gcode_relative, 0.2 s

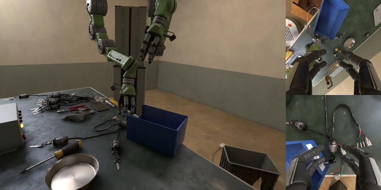R 480 87 75, 31 -3 -95, -82 -52 -25, 45, tips 18 -31 147, 18 31 147, -18 31 147, -18 -31 147. L 506 185 364, 35 -27 -90, 93 3 36, 36, tips 18 26 147, 18 -26 146, -18 -26 146, -18 26 146. Camera 1193 239 416, -95 -9 -31, -10 99 5

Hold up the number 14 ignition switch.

T1 G91 G1 X-0.1 Y-0.6 Z-0.7 A0.0 B0.0 C0.0 S44.3
T1 M100 (thumb) 0.0 1.7 -0.1
T1 M100 (index) 0.0 -1.1 -0.3
T1 M100 (ring) 0.0 1.2 -0.1
T2 G91 G1 X-0.4 Y-0.2 Z0.2 A0.0 B0.0 C0.0 S36.5
